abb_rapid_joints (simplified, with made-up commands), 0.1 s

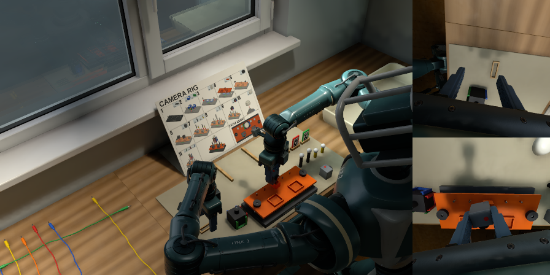R joints 98 13 -98 99 -84 83 71, 401 17 122, 1 0 -100, 25 -97 0, 35. L joints 107 68 -110 118 93 -83 -47, 393 299 116, 0 0 -100, 100 -9 0, 60. Torso joints 300. Base. Camera -318 773 1188, 62 -43 -65, -61 -79 -5
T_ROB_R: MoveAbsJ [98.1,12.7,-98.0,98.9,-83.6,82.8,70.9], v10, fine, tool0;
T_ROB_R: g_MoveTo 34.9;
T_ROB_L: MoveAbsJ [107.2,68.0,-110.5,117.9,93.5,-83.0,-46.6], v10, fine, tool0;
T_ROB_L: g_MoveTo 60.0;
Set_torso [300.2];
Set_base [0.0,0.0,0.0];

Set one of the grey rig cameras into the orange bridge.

T_ROB_R: MoveAbsJ [99.1,8.2,-98.5,103.0,-82.8,81.0,91.1], v400, fine, tool0;
T_ROB_R: g_MoveTo 25.0;
T_ROB_L: MoveAbsJ [107.3,68.0,-110.4,117.9,93.5,-83.1,-46.6], v10, fine, tool0;
Set_base [-0.2,0.2,0.0];
